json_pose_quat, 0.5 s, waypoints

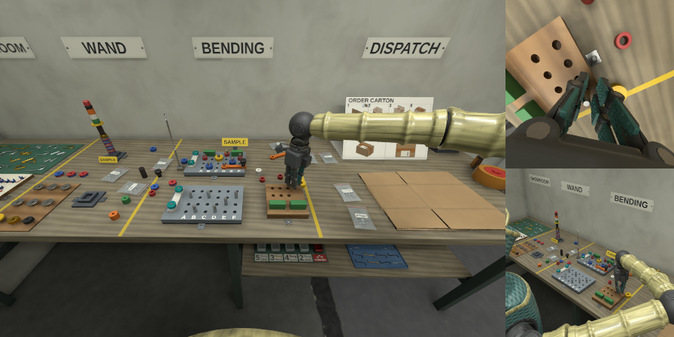R 720 -78 836, 1 0 -100, 78 -63 0, 16. Base. Head 7 37. Camera 137 10 1322, 79 10 -60, 12 -99 0
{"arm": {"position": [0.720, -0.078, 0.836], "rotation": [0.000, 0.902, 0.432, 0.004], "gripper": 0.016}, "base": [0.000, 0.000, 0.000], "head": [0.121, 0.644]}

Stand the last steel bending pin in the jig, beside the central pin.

{"arm": {"position": [0.720, -0.077, 0.847], "rotation": [-0.001, 0.901, 0.433, 0.007], "gripper": 0.000}}
